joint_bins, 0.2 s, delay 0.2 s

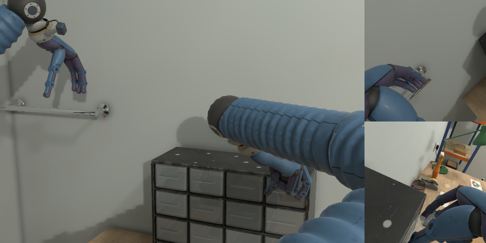R joints 118 42 -108 92 65 -99 143, 869 -343 265, 45 2 -89, 0 -100 -2, 32, tips 16 8 144, 15 74 142, 7 36 69, -9 34 59. L joints 100 31 -52 79 60 -104 35, 845 234 476, 0 0 -100, -100 0 0, 116, tips 15 27 139, 23 -111 142, 6 -111 142, -11 -111 137. Torso joints 337. Camera -6 -479 582, 90 39 -18, 40 -92 -1

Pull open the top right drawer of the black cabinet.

128 129 128 131 128 127 129 38 128 128 128 128 128 128 128 128 128 128 128 128 128 128 128 128 128 128 128 255 128 128 128 128 128 128 128 128 128 128 128 128 128
